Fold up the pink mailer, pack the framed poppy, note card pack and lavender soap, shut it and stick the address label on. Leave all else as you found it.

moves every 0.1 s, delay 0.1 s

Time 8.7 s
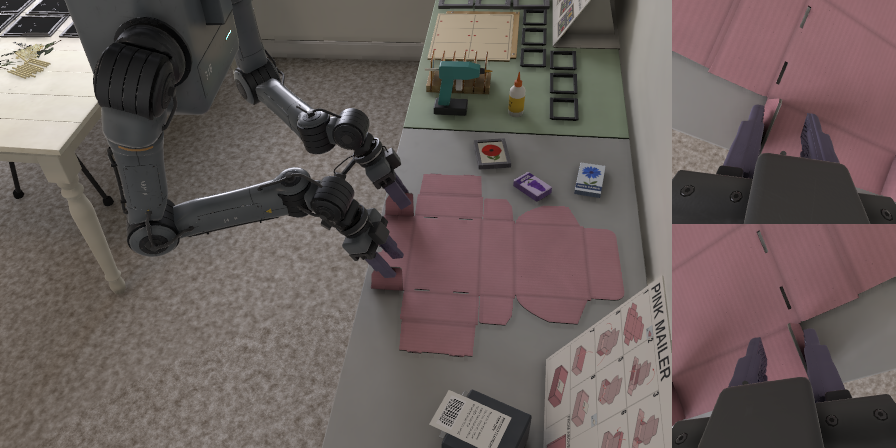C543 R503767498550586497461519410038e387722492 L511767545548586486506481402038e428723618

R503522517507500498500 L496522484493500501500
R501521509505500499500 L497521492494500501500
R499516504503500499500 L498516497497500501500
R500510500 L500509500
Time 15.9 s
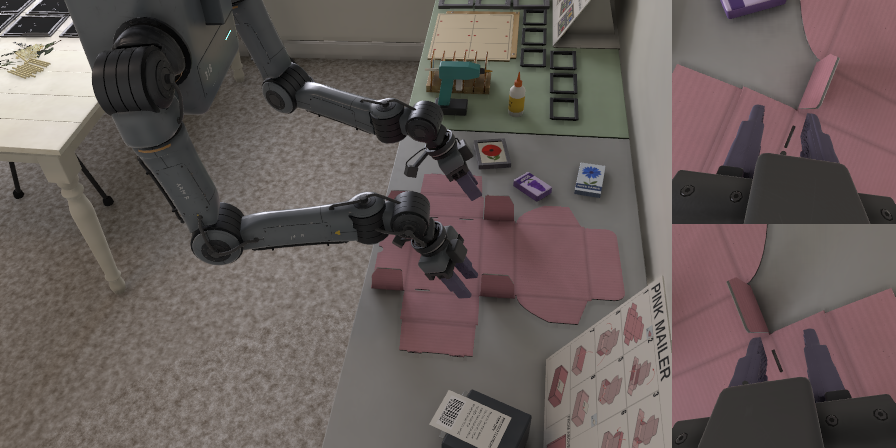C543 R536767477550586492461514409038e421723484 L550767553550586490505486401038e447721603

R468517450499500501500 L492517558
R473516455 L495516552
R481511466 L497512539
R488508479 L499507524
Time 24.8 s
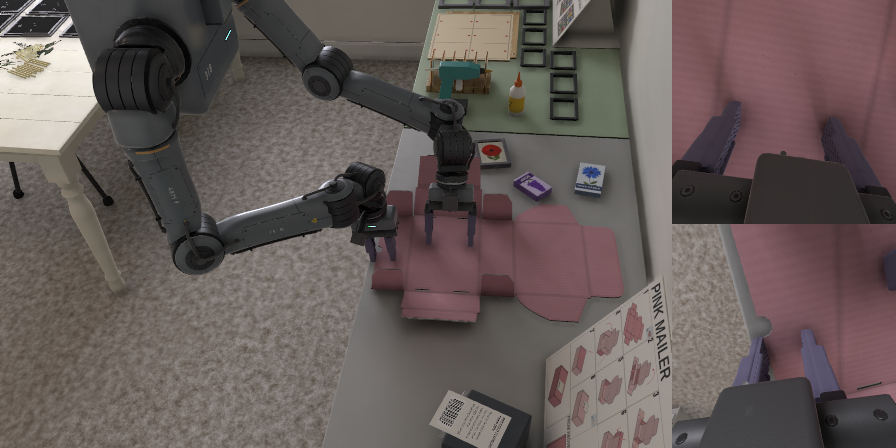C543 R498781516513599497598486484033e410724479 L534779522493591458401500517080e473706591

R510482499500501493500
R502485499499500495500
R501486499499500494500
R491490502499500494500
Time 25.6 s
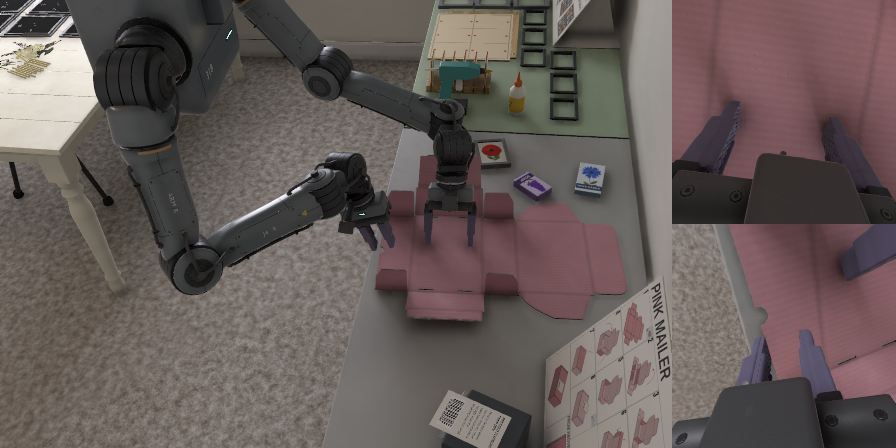C543 R497772517531595495594469484030e411721463 L534780523493591458402500517081e473707591

R498519499
R507511498500500499500
R512501497500500498500
R510489498500500498500
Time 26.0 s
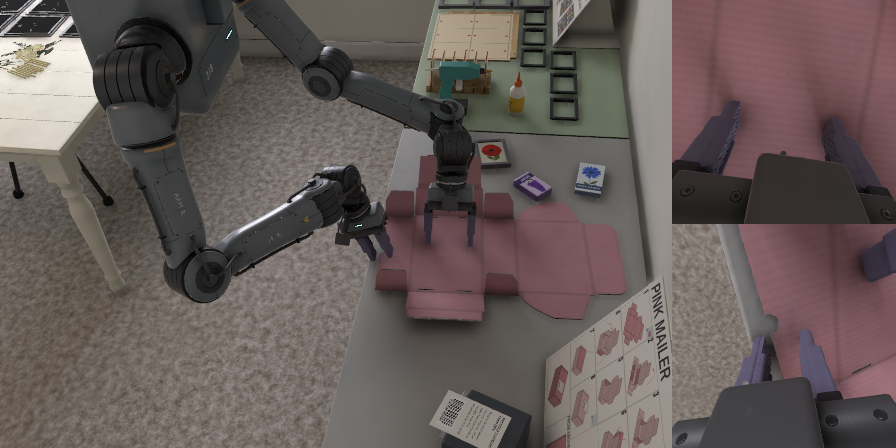C543 R498779517534594494592465484030e416718456 L534780523493591458402500517081e473707591

R507481499
R511479498501500504500
R516481496502500510500
R517489495502500513500 L493512501
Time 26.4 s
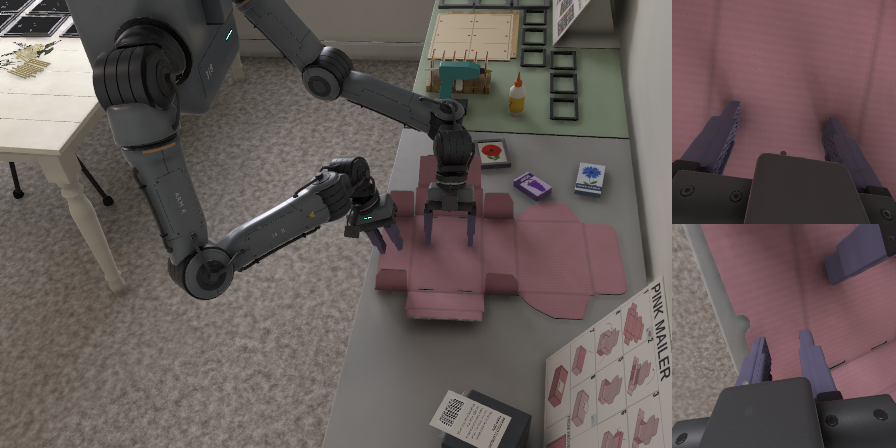C543 R504772516534594494593466484030e415720462 L534780523493591459402500518081e473707591

R516496495502500513500 L494512500
R514498496501500508500
R512498497
R509499496
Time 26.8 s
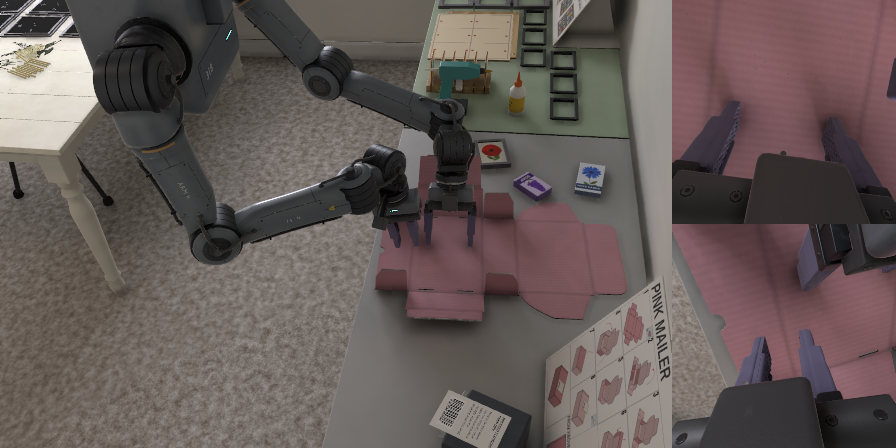C543 R512768514517598497597483483030e421723485 L534780523493591458402500517081e473707591

R507500498500500501500
R504504499501500505500
R501509499502500508500
R498513500502500507500
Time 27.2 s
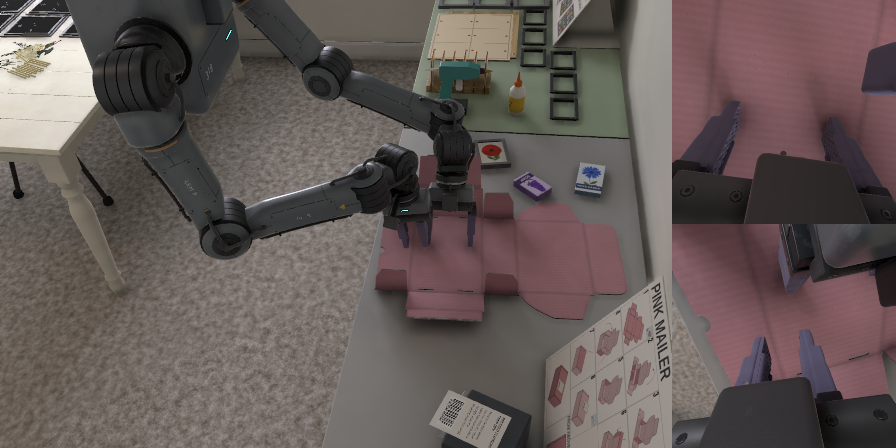C543 R516769514514599497598486483030e424722488 L534780523493591459402500517081e473707591

R497515500501500504500
R498510499
hold
hold
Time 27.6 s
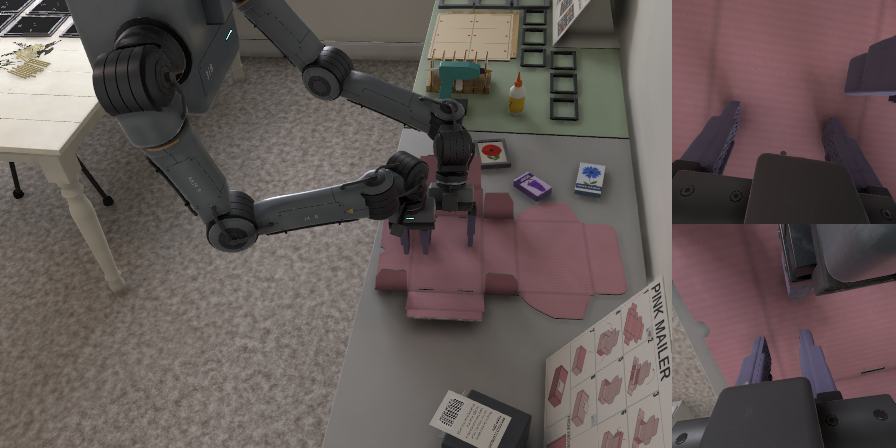C543 R516774514507600499598493483030e426721490 L534780523493591459402500517081e473707591

hold
hold
hold
R496501500
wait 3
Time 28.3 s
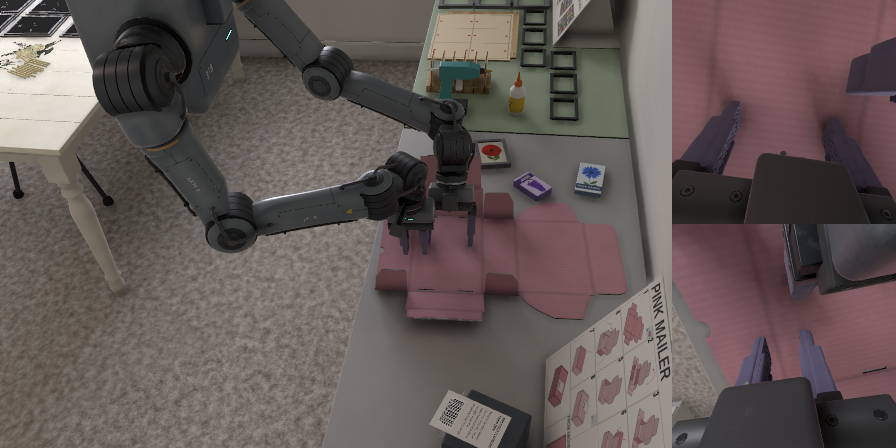C543 R515774514507600499598493483030e426721490 L534780523493591459402500517081e473707591

R496491500499500499500 L496508500500499500500
R493480500499499497500 L497503500
R488470502499498494500 L500496500500498500500
R480467504499498492500 L503489500500497500500
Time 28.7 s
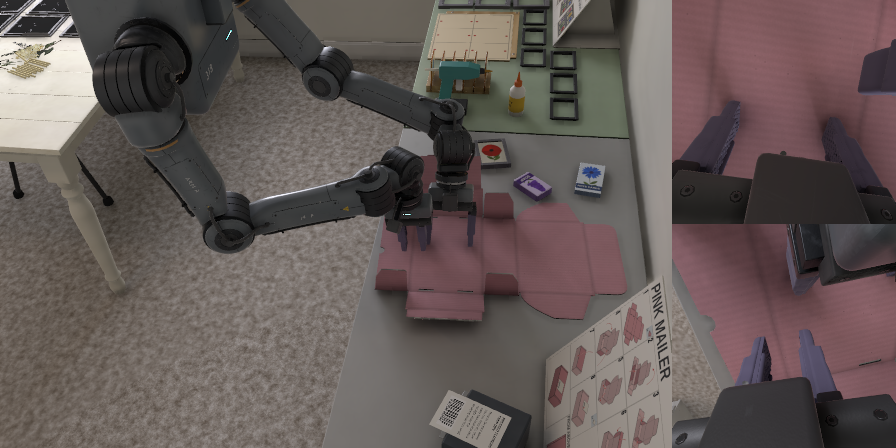C543 R514769514510600498598490484030e424722491 L534780523493591459401500517082e473707591

R470479505498499492500 L505487500
R464496506498499492500 L504492500
R467505506499499494500 L501497499
R476512504 L500500499
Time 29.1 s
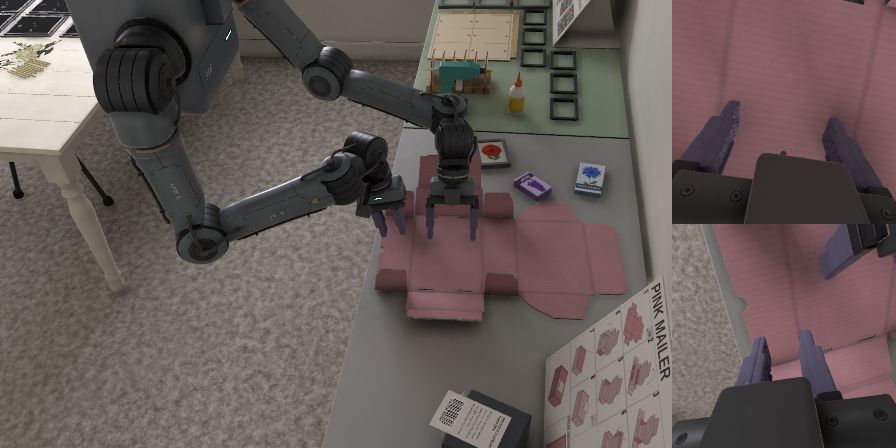C543 R502760515522597497596477486030e409724484 L535775523494591458401500514082e473707591

R489536503501500503500 L501507500
R497557501502500508500 L500513501
R501545499501500506500 L497516501
R502522500 L494516502
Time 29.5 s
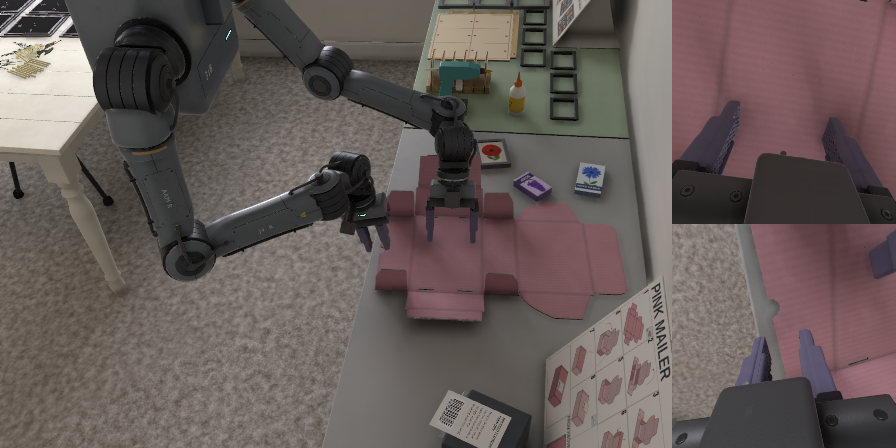C543 R495775516519598497597481487030e407724476 L535778523494591458401500514082e474706591

R502510499 L495511501
R501505499 L495511501500499500500
R503504499 L494512501
R507504498 L493512501
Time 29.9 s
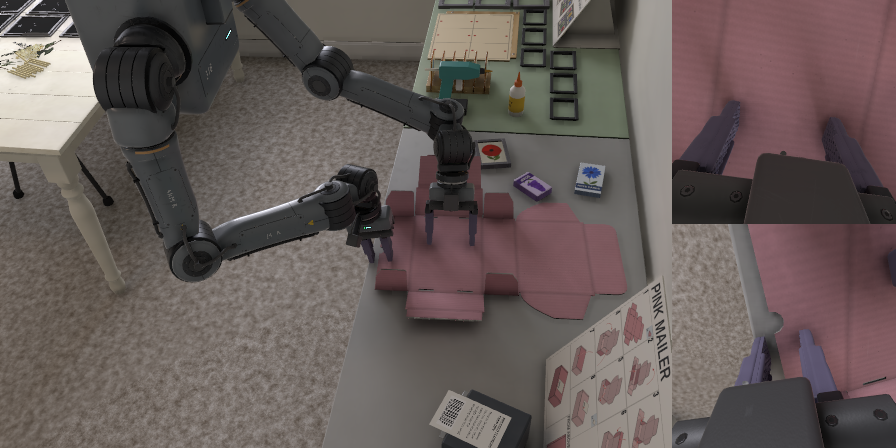C543 R496781516517599498598483487031e409723475 L535780523494591458401500514082e473707591

R511504497 L492512501
R514503497 L491512502
R511502497
R507500498
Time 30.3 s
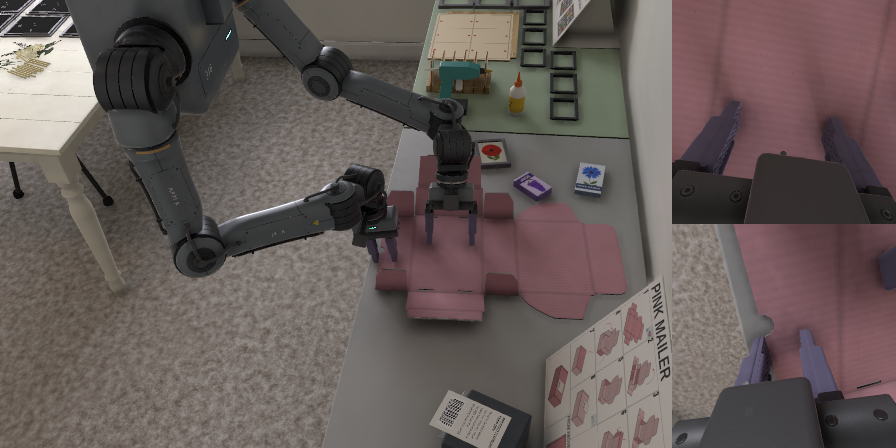C543 R499781516515599498598485487033e411723478 L535780523494590458401500514081e473707592

R508495498
R509489497
R509484498499501495500
R509482499499501493500
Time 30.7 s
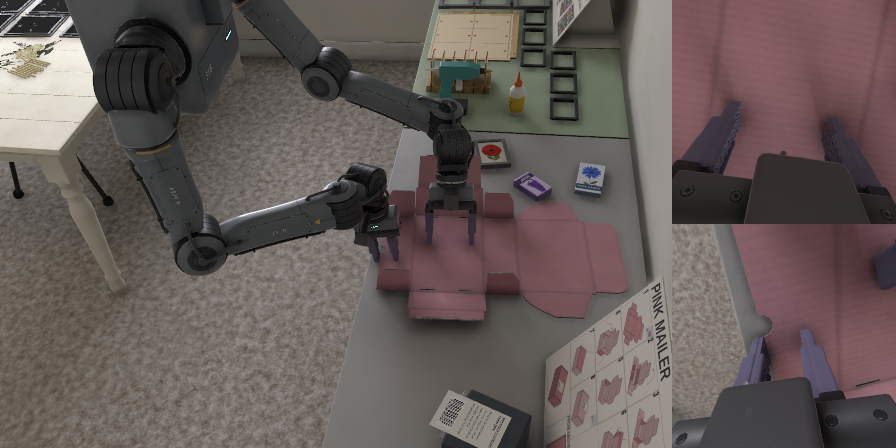C543 R499779516515599498598485487032e412724479 L535779523494590458401500514080e473707592

R510482499499500492500
R510482499499500491500
R500486500499501491500
R486495502499501493500
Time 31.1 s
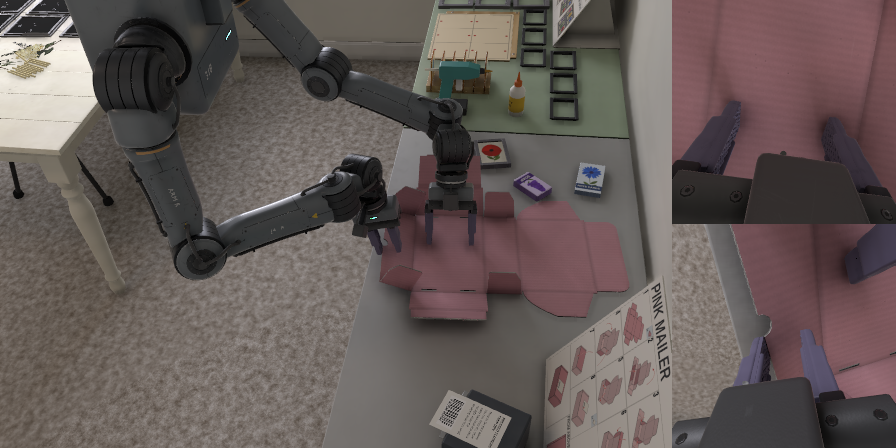C543 R502772515523597496596477487030e412723475 L535780523495590458401500514081e472707592

R479507504500500495500
R485515503500500496500
R492519500499500497500
R497520499500500497500
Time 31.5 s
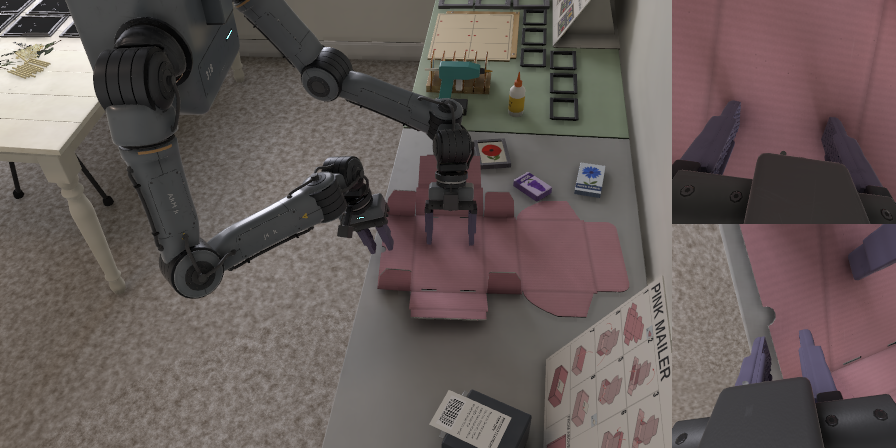C543 R497774516532595495594468487030e412720460 L535780523494590458401500514081e472708592

R506512498500500498500
R512502498500500498500
R511490499500499498500
R509481498
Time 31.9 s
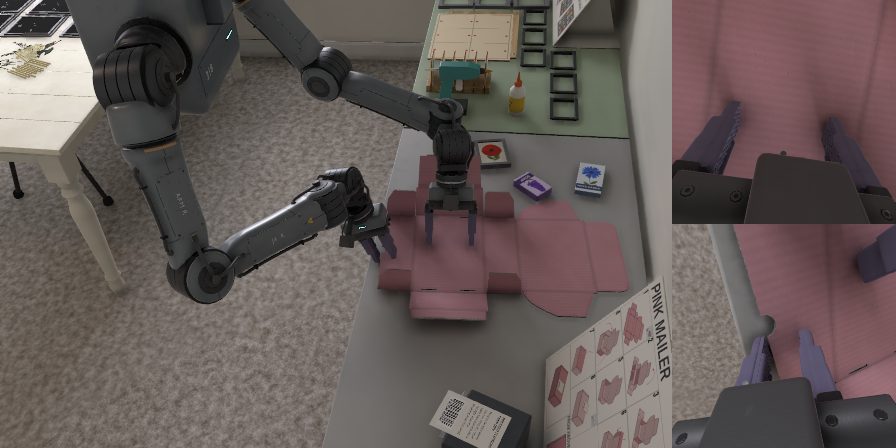C543 R499779516535593495593464487032e418717455 L535780523494590458401500514081e472707592

R516477498501501503500
R522478496502501508500
R524486495502501510500 L493513501
R517495495502500512500
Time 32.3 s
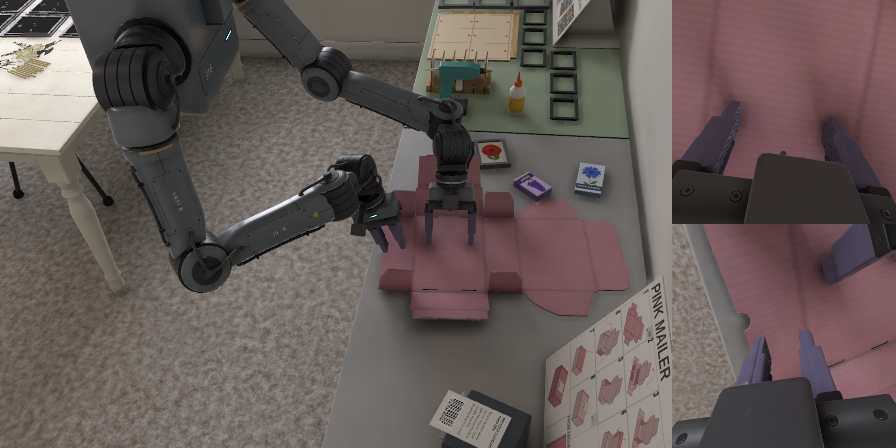C543 R506770515529596496595470487030e414722470 L534780523494590458401500514081e472708592

R515498496501500509500 L494512501
R512498498
R509499496
R507500498
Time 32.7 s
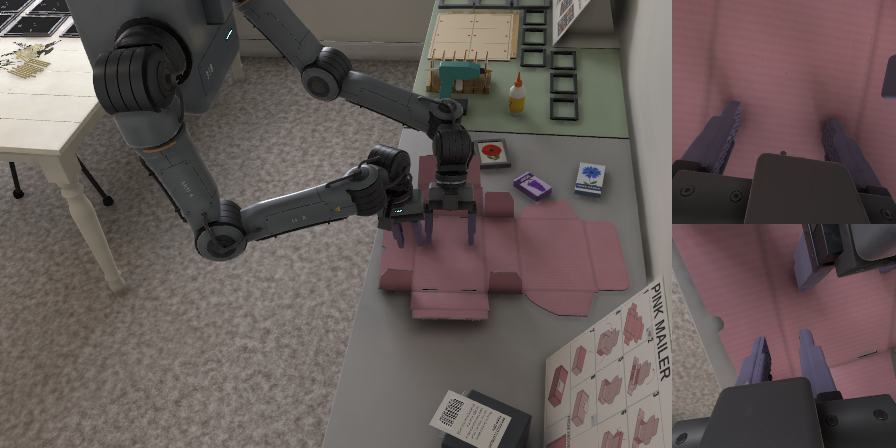C543 R513768514517598498598483486030e421723486 L534780523494590458401500514081e472707592

R504503499501500504500
R500508500502500509500
R498513500501500508500
R498515500500500504500
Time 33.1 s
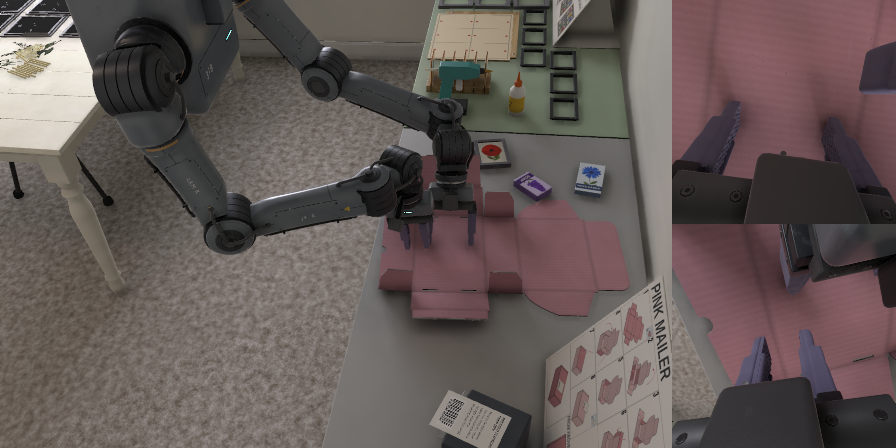C543 R516770513511599499598489486030e426721490 L534780523494590458401500514081e472707592

R498511499
hold
R498501500
hold
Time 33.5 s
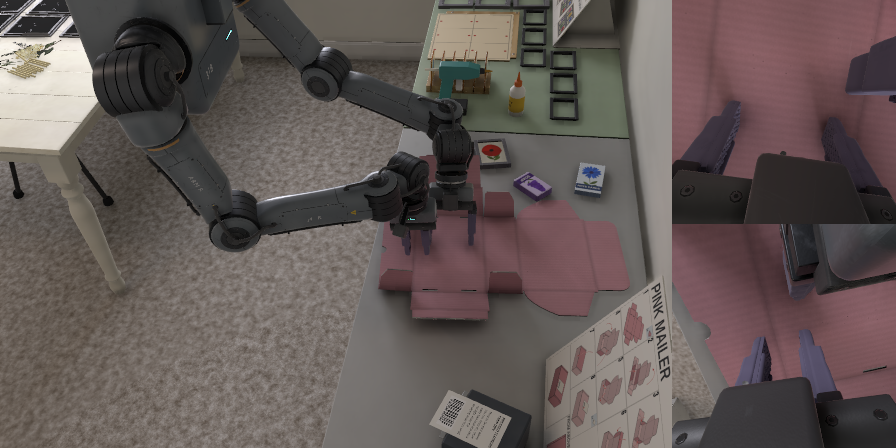C543 R516774513507600499599493486030e428721490 L534780523494590458401500514081e472707592

hold
R496493500500500499500 L496509500
R494482500500499497500 L498505500
R490472501499498495500 L501497500500499500500
R484466502498498493500 L504490500500498500500e497501497
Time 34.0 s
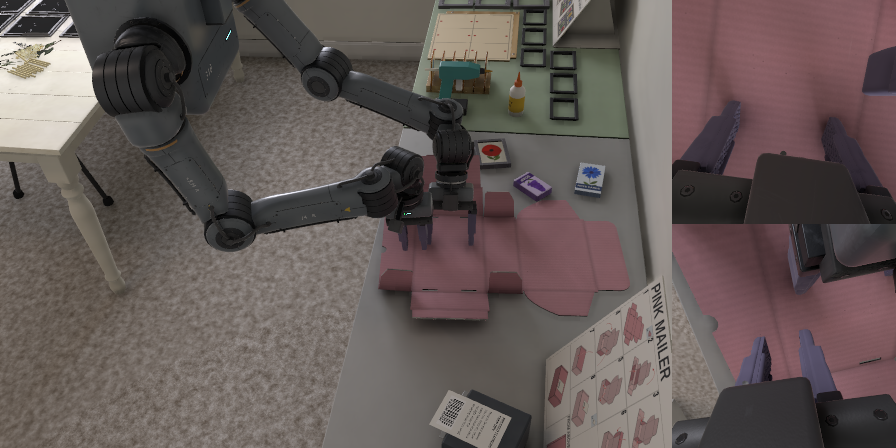C543 R514768513511599499599489487030e425722491 L534779523494591458401500514082e472707592

R473476504499499492500 L506487499500498499500e497500497
R464493504499499492500 L503492499
R465504504499499493500 L501496499500499500500
R474509504499500496500 L500499499
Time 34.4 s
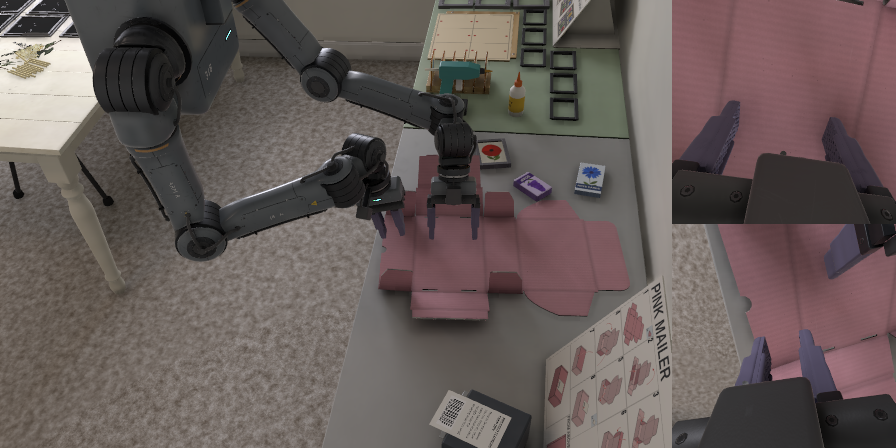C543 R501760515523597497597477490030e411724488 L536775523496591458401500511082e472707590

R487530503500500502500 L501505500
R496556501502500508500 L501512501
R500549500502500507500 L498516501
R502526500 L494517501
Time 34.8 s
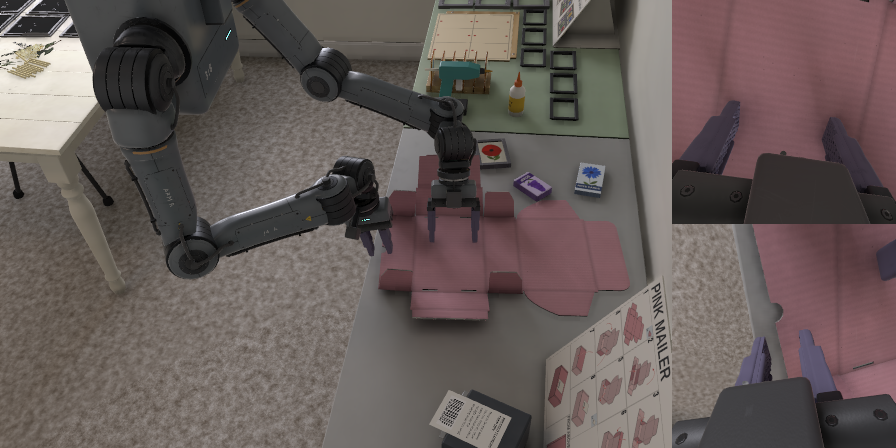C543 R496777515518598498598482489030e408724477 L536778523496591458401500511082e472707591

R502511499 L494512501
R501505499500500500500
R501504499 L493512501
R505504499 L492512501
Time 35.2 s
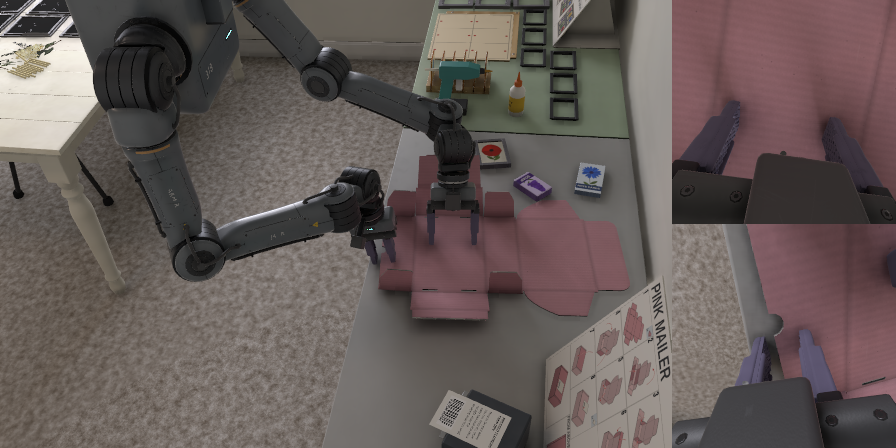C543 R498781515517598498598483489031e411723475 L536780523496591458401500511082e472707591

R509504498 L491512501
R513503497
R511502497 L491512501
R506500498
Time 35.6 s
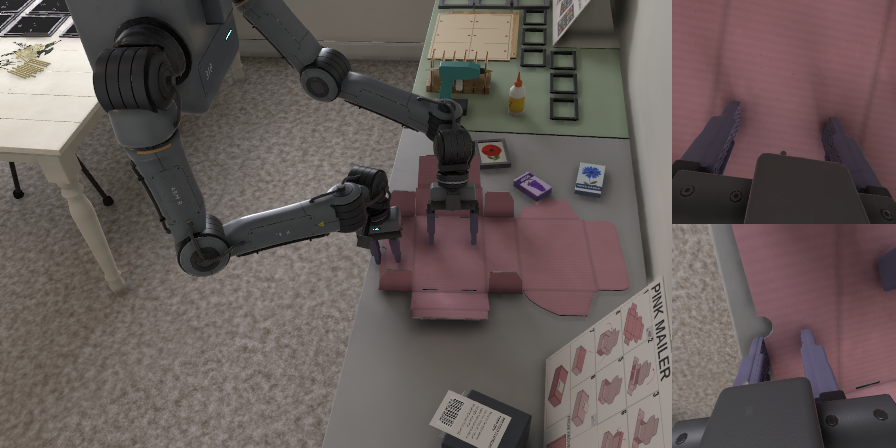C543 R500781515515599498598485490033e413723478 L536780523496591458401500511081e472707591

R507495498
R509490498
R509485498499500495500
R509483499499500494500
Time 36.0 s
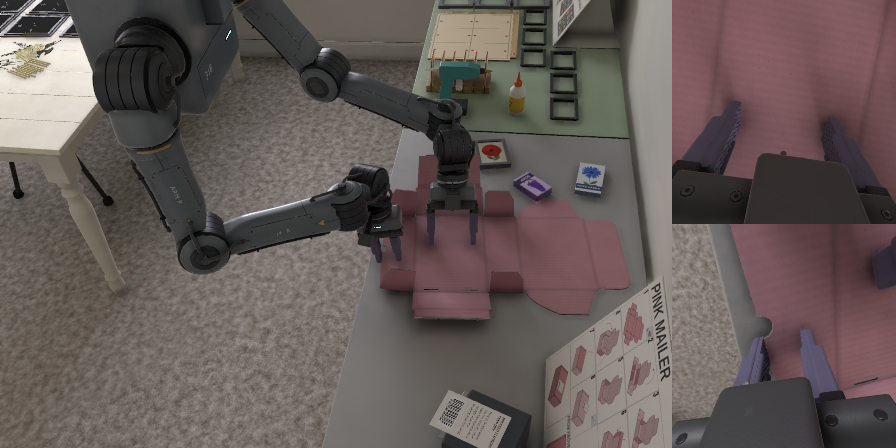C543 R501779515515599498598485490033e413723480 L536779523496590458401500511080e472708591

R510482499499501492500
R510482498499501491500
R501486500500500492500
R488493502500500493500
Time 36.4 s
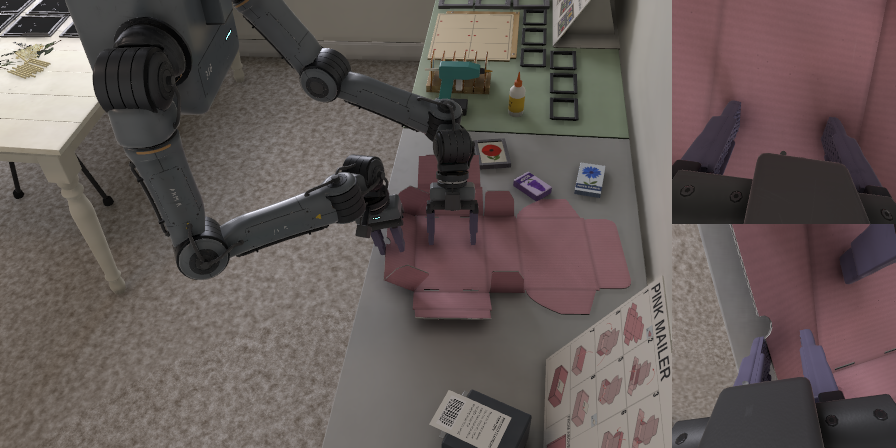C543 R503772514524597497596476490031e413723476 L536780523496591458401500511081e472708591

R482503503499500494500
R484513502499500495500
R491519501500500496500
R496521500500500497500
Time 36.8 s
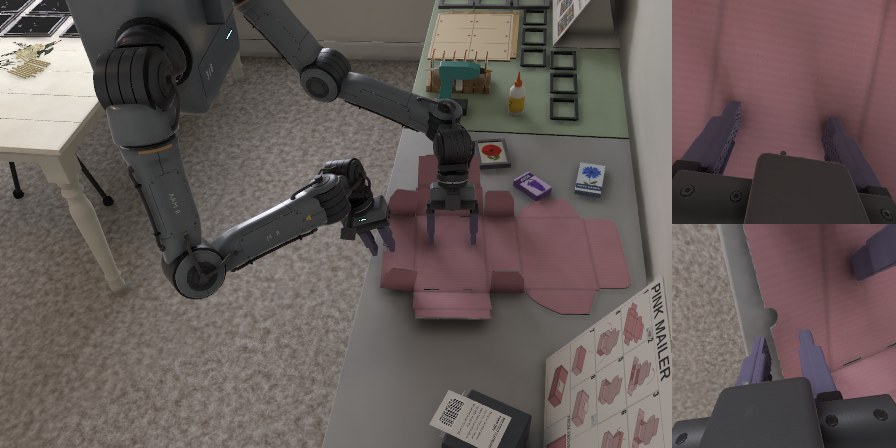C543 R498774515532595496594467490030e412720461 L536780523496591458401500511081e471708591

R504514499500500498500
R511504497500500498500
R511492498500500498500
R507483499
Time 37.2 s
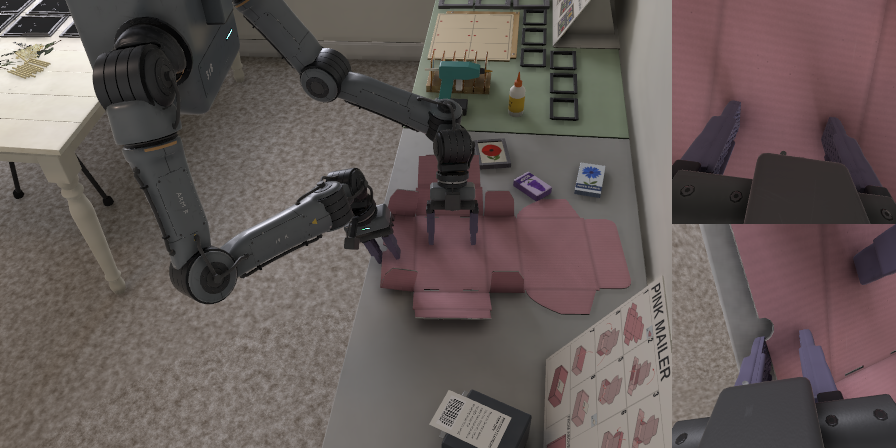C543 R501779515536593496593464490031e419717454 L536780523496591458401500511081e471708591

R512478499500500503500 L491512501
R517479498501500508500
R520485496502501511500 L492512501
R521493495502501512500 L493512501
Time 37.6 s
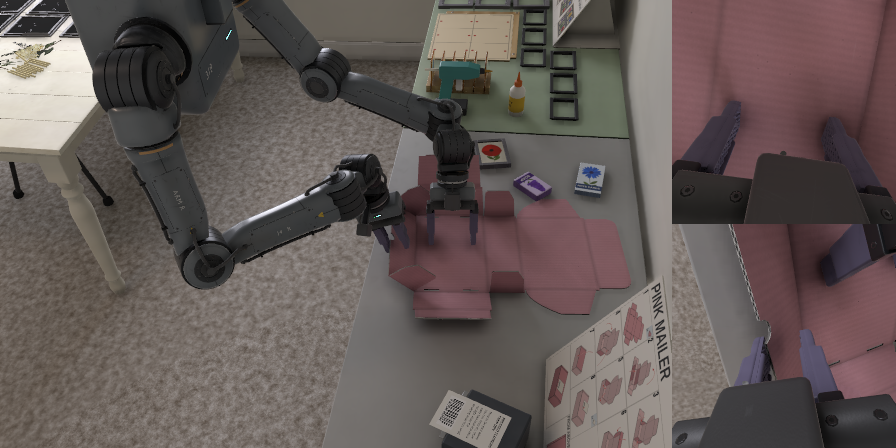C543 R507770514528596497595472490031e416721468 L536780523496591458401500511081e472708591

R518497496501501509500
R515497497500500504500
R511499497500500501500
R509500497
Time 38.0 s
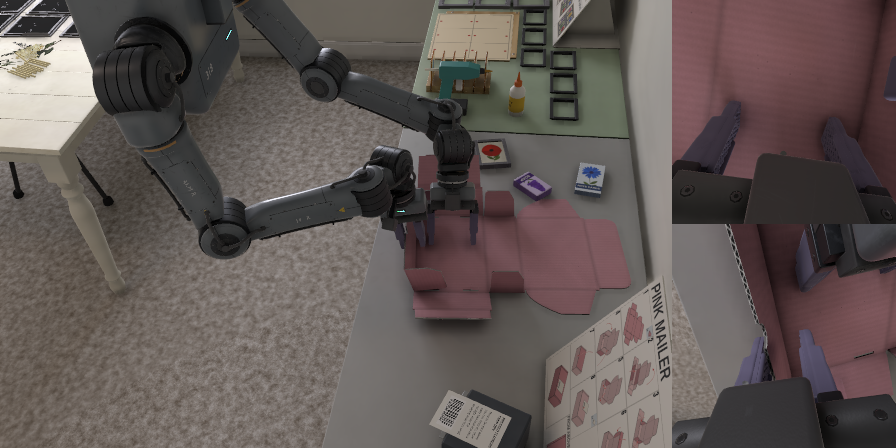C543 R515768513517598498598483490030e423722487 L536780523496590458401500511081e472708591

R506503498500501503500
R503507498501501507500
R500511499501500508500
R498516500501500505500
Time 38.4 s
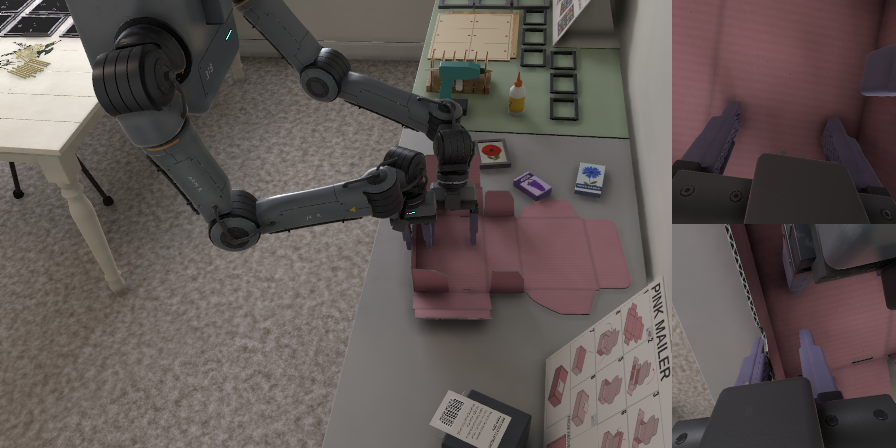C543 R517770513510599499599490489030e428721490 L536780523496590458401500511081e472708591

R498514499
hold
hold
R497501499500500501470
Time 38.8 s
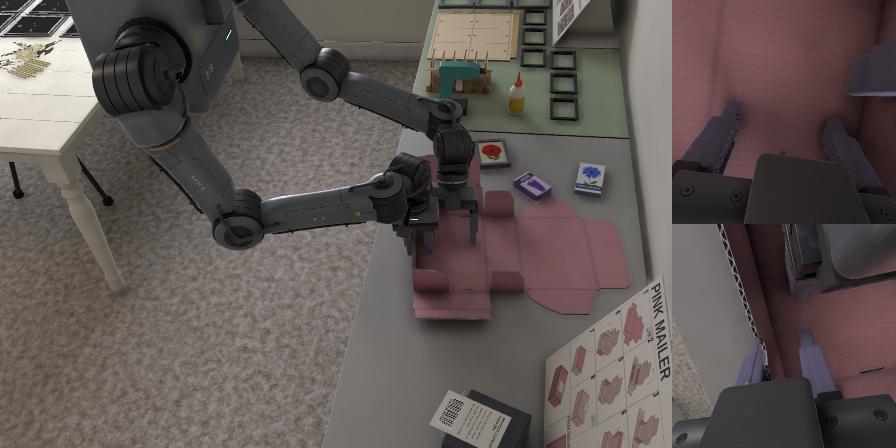C543 R517774513507600499599493489030e430720490 L536780523496590458401500511081e472708591

R492502496500499504500
R487502494500499505500
R490502495501499504500
hold
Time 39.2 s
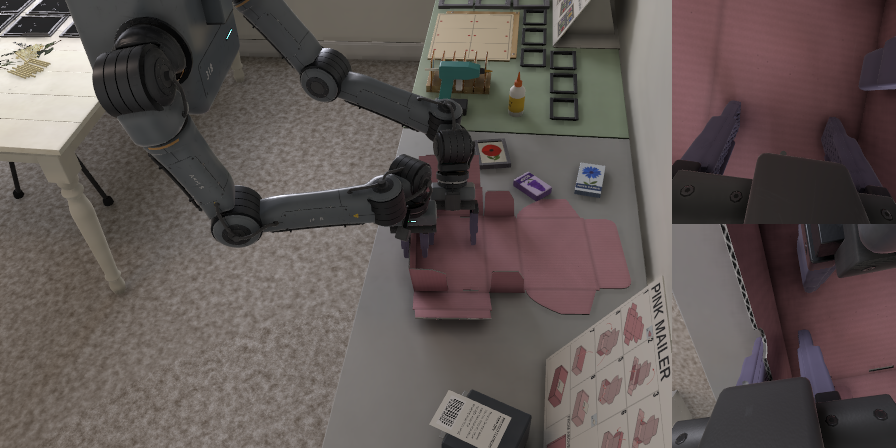C543 R514774511503600500599497490021e429720492 L536780523496590458401500511081e472708591

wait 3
R498502499
R498505499
R498509499
R498512499
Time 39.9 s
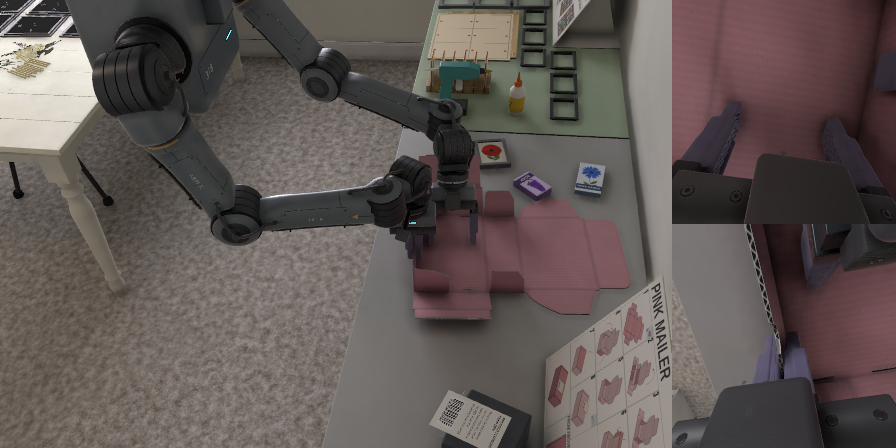C543 R514774511502600500600498490007e429720493 L536780523496590458401500511081e472708591

R497515499 L494511501
R497516499 L496502504501500500500
L499490508502500499500
L509470514504499498500
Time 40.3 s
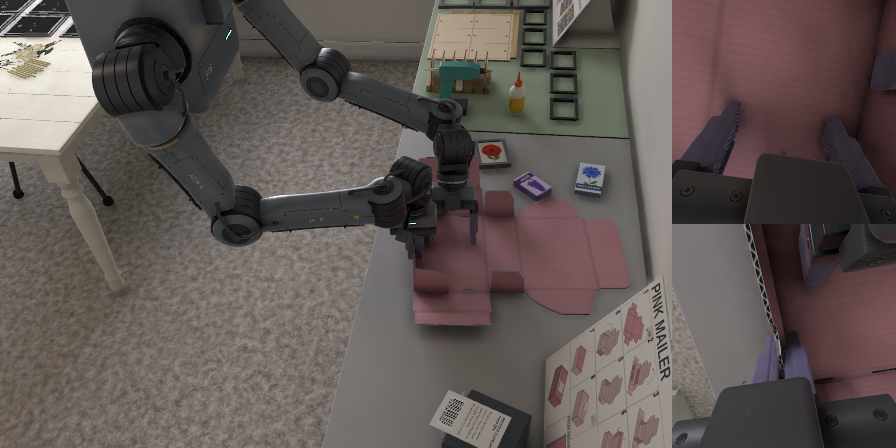C543 R514775511502600500600498490007e429720493 L535779523495591458401500511082e472708591

L520455518506498497500
L532457522509498495500
L541467524512498493500
L548481525514498491500
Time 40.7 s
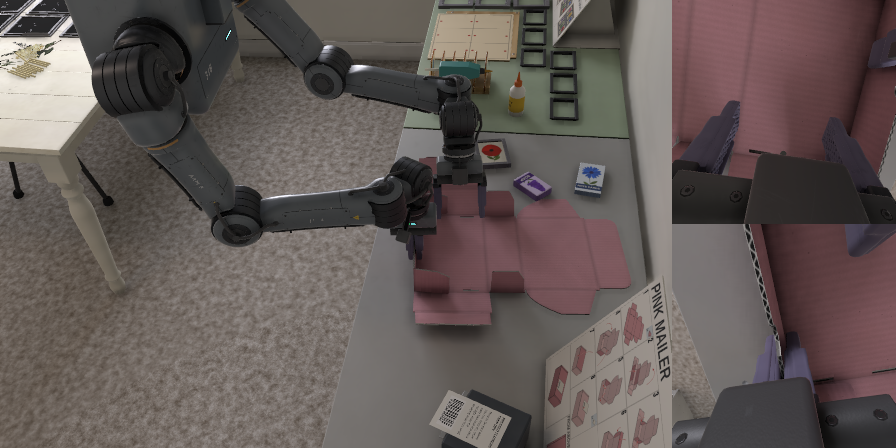C543 R515775511502600500600498490007e429720493 L543764531501594467400504509082e475705591

L548495525514499492500
L538503520512499494500
L526504514508499495500
L512504507
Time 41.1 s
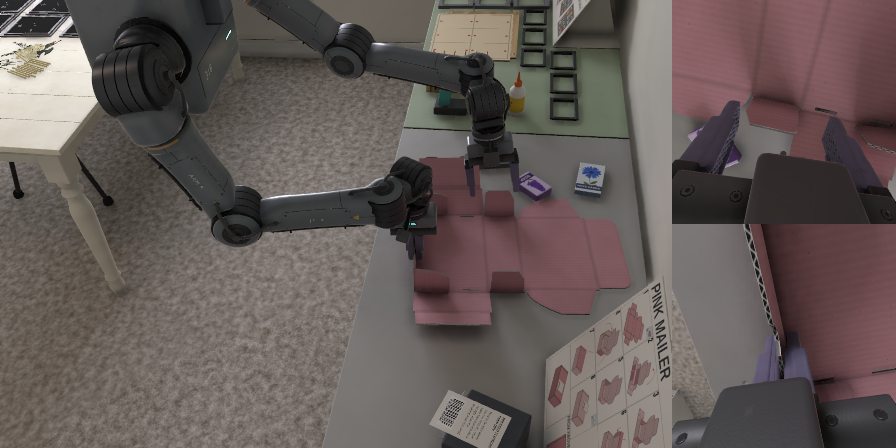C543 R515775511502600500600498490007e429720493 L562760542511598487401512508082e487694594

L504501503501500499500
hold
hold
L500513500
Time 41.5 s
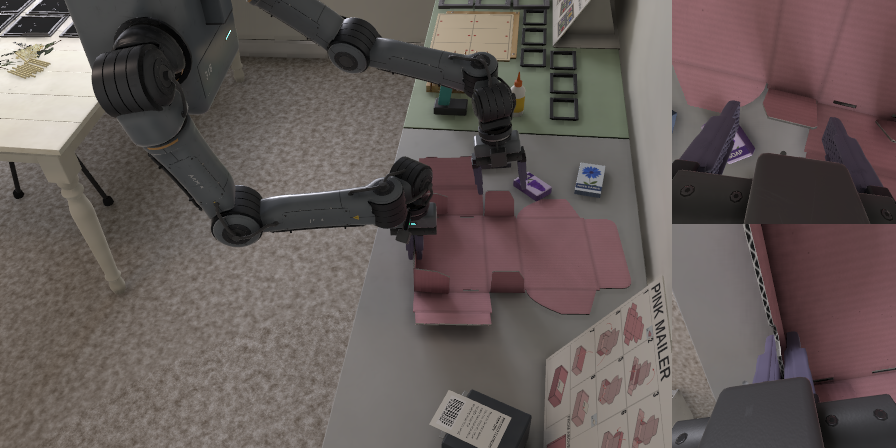C543 R515775511502600500600498490007e429720493 L566761544513599490401514508082e489692594

L500526500
L500530500
L499527500
L491516501
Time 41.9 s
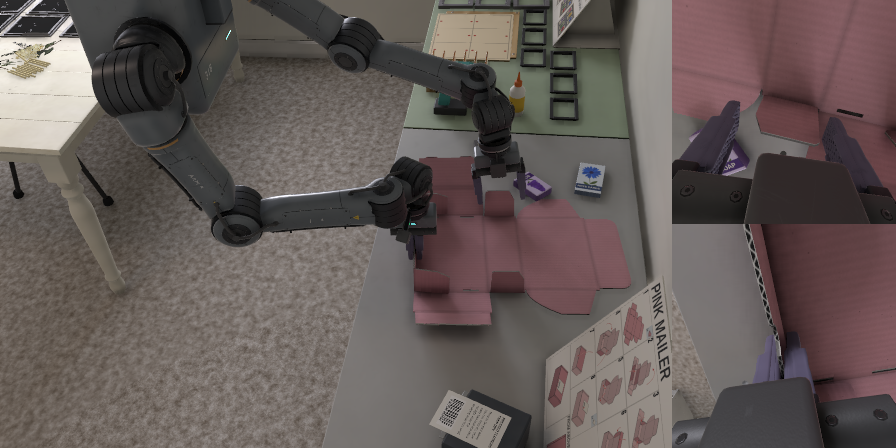C543 R515775511502600500600498490007e429720493 L566770544513599490401514508082e489692594

L484505502
L487500503
L491498502500501502500
L490496502501501504500
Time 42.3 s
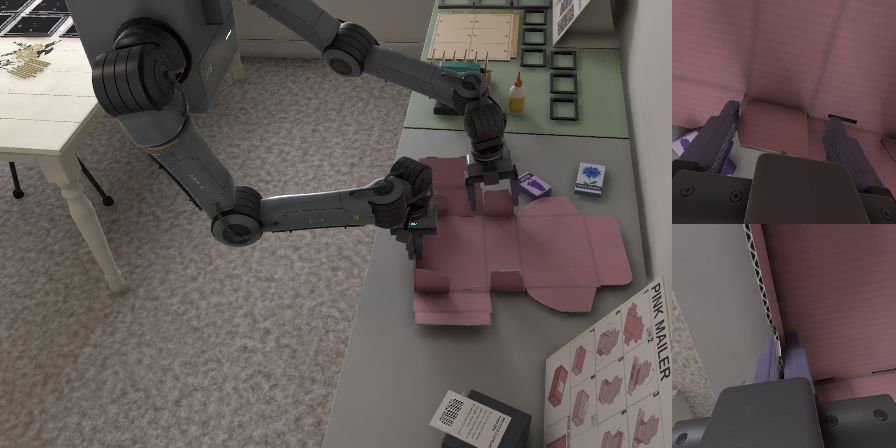C543 R515775511502600500600498490007e429720493 L562773544514598490402515508083e486696596

L488493502501501505500
L486492503501501506500
L484492503501500507500
L482492503501500507500
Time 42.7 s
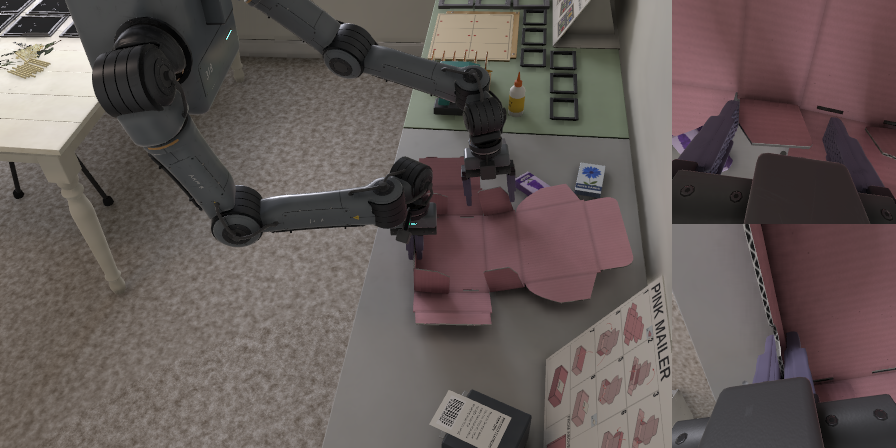C543 R515775511502600500600498490007e429720493 L559769545509599490401510509084e486696595

L481493503502501507500
L480496503502501507500
L479497503501501508500e496502489
L478499503501501508500e493503487
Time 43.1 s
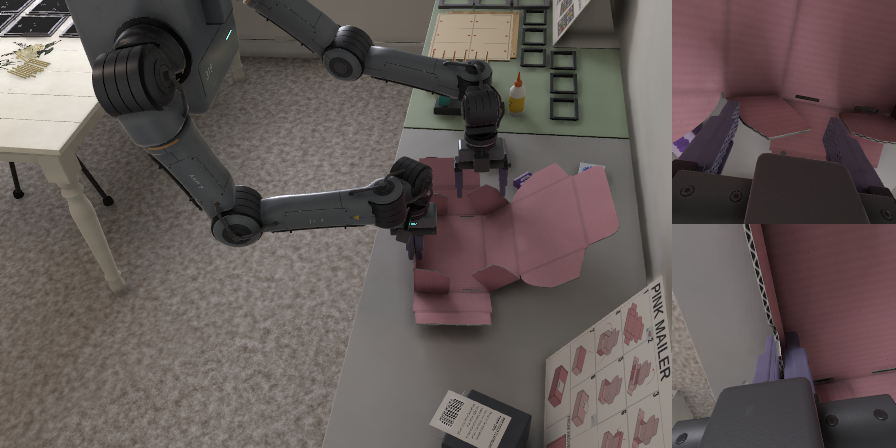C543 R515775511502600500600498490007e429720493 L553764545502600491401503510083e485697593

L478502503501501508500e491504487
L478505503501501507500e488507487
L478507503501501506500e485510487
L478510503e484510490
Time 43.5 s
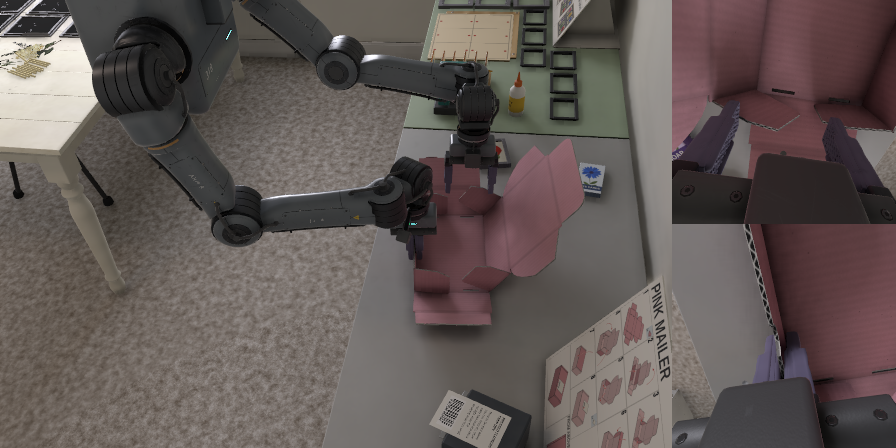C543 R515775511502600500600498490007e429720493 L547762546495599491401496511083e480699588

L479512503501500504500e486509493
L482513503e489507496
L486514502e491507499
L490515503501500501500
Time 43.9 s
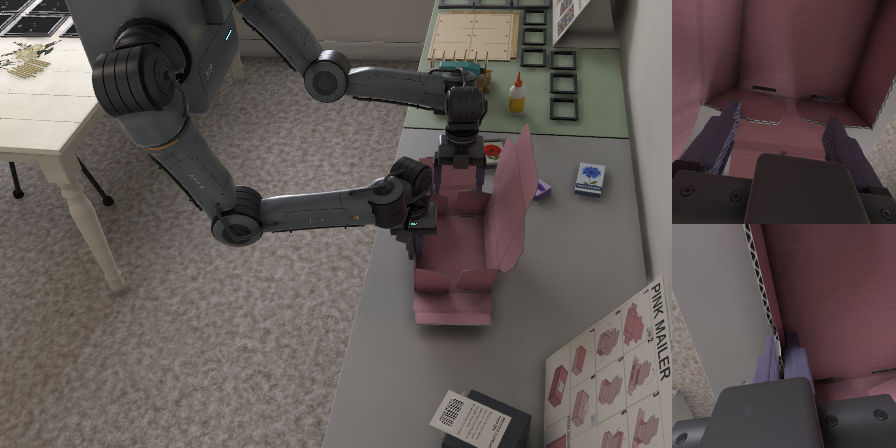C543 R515775511502600500600498490007e429720493 L541762547495600492401496510081e473704583

L492516502500500498500
L493515501500500499500
hold
hold
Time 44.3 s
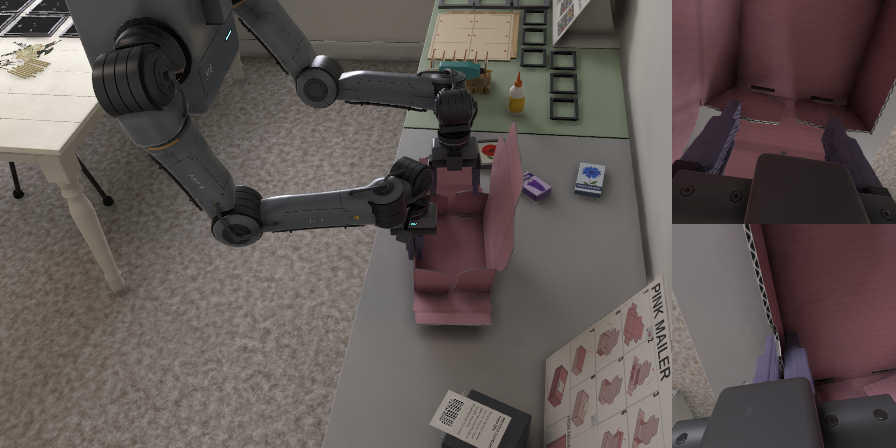C543 R515775511502600500600498490007e429720493 L539763547502600492401503510081e469708586

hold
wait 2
Re496502492
hold
R497513500500500500540e494502492
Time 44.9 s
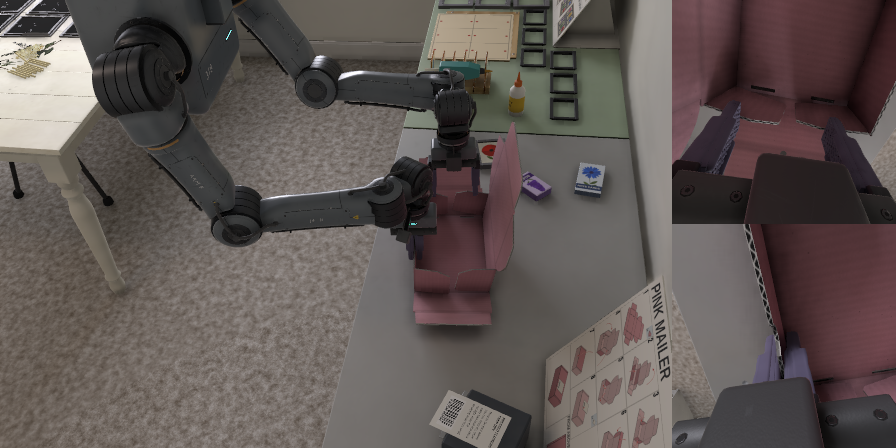C543 R515775511502600500600498490007e429721493 L539763547502600492401503510081e468708586

R497509500500500500540e494502494
R497505500500500500540
R498500500500500500540
R500493500500500500540
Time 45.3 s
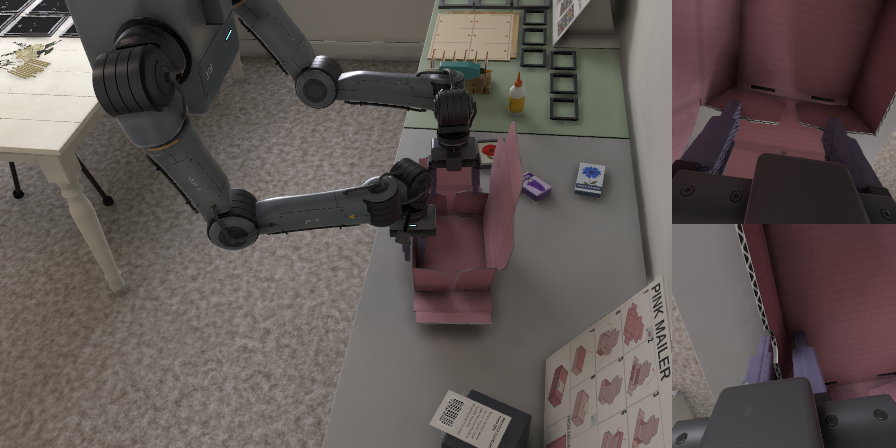C543 R514776511502600500600498490027e427721492 L540763547502600492401503510081e469708586

R499486500500500500527
R499477498500501500500
R501468489500506498500
R503464477501512495500
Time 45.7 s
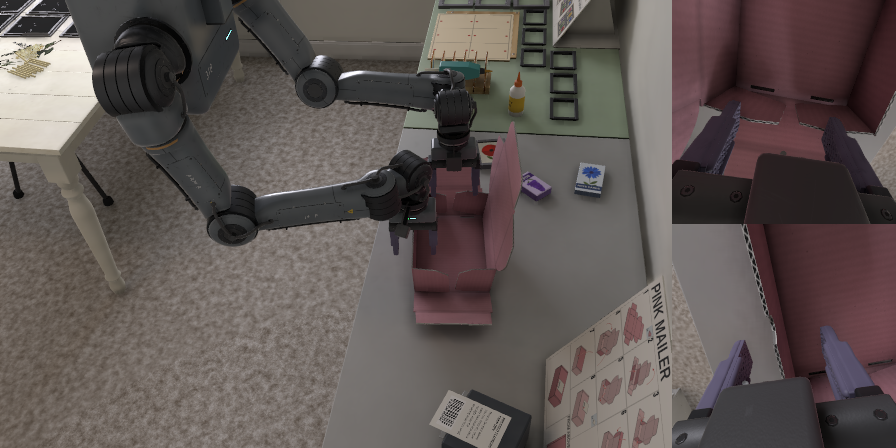C543 R514770511502600500599498490068e427721495 L539763547502600492401502510081e469708586

R505471460502521492500
R507482445503529489500
R509488436503533488500
R509491434504536488500
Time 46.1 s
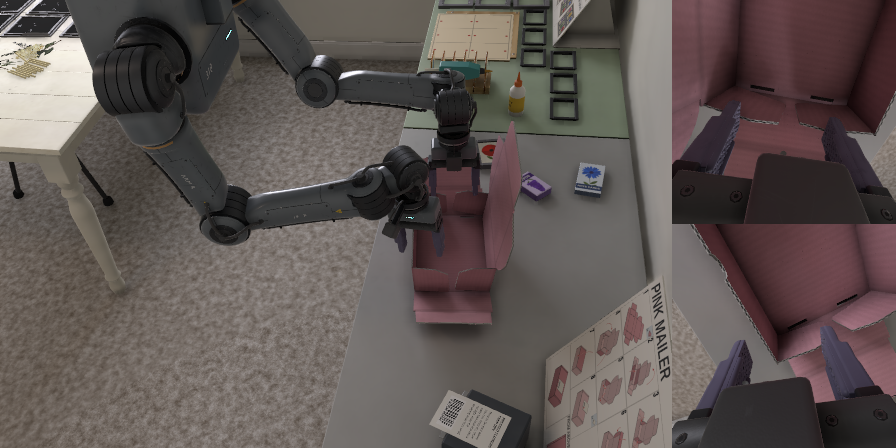C543 R518757494515599501591487460068e423722494 L539763547501600492401502510081e469708586

R507497434506539491500
R505502434508542494500
R503506435510544497500
R501511438511544500500
